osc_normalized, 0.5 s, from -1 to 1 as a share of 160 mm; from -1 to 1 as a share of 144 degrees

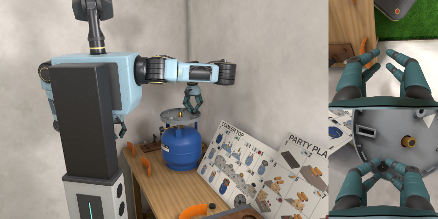R 436 -312 1003, 0 0 -100, 21 98 0, 9, tips 18 -13 131, 19 12 131, -19 13 131, -19 -12 131. L 383 117 848, 0 0 -100, -57 82 0, 12, tips 18 14 131, 19 -14 131, -19 -14 131, -19 14 131. Base. Camera -959 -548 1466, 91 26 -31, 26 -97 -5

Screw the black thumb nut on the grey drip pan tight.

[0.003, -0.007, 0.002, 0.000, -0.001, 0.429, 0.77, 0.000, 0.000, 0.000, 0.000, 0.000, 0.000, 0.000, 0.000, 0.000, 0.000, 0.000, 0.000, 0.000, 0.000, 0.000, 0.000, 0.000, 0.000, 0.79, 0.000, 0.000, 0.000, 0.000, 0.000, 0.000, 0.000, 0.000, 0.000, 0.000, 0.000, 0.000, 0.000, 0.000, 0.000]
